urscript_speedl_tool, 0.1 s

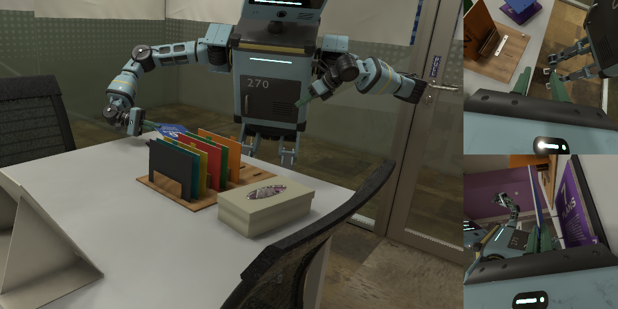R -270 486 1596, 96 12 -27, -14 99 -7, 3. L 281 314 1469, -59 71 38, 54 1 84, 39. Base. Camera 576, 2 34 94, 100 -7 0

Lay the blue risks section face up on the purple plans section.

speedl(in_tool([-0.004, 0.032, -0.002, 0.00, 0.00, 0.00]), a=5) # right
rq_move(254) # right
speedl(in_tool([0.000, 0.000, 0.000, 0.00, 0.00, 0.00]), a=5) # left
rq_move(165) # left
set_base([0.000, 0.000, 0.00])
